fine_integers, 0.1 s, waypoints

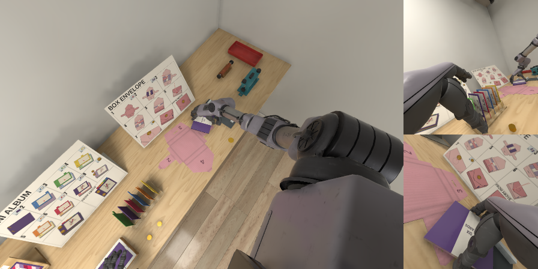R 415 -472 813, 3 1 -100, 98 21 3, 96, tips 15 -17 120, 26 107 124, 5 111 123, -17 111 119, -41 106 101. L 329 238 977, 24 -74 -62, -58 41 -71, 96, tips 15 12 123, 26 -105 124, 5 -106 125, -16 -106 122, -40 -102 103. Base. Camera 188 -50 1768, 18 -33 -93, -87 -49 0
41495,-47245,81264,19604,24340,353,9600,1489,-1732,12042,2610,10714,12378,500,11137,12277,-1658,11090,11929,-4053,10565,10061,32881,23765,97692,10248,-25897,13371,9600,1503,1198,12309,2592,-10544,12443,500,-10621,12529,-1612,-10635,12168,-3973,-10204,10318,0,0,0

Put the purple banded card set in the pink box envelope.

41505,-47228,81355,19698,24270,329,9250,1486,-1250,12241,2563,10087,12465,500,10158,12540,-1556,10117,12192,-3852,9808,10517,32846,23865,97753,10249,-25896,13371,9600,1500,1195,12310,2592,-10540,12445,500,-10616,12531,-1612,-10634,12168,-3972,-10201,10319,-52,42,10
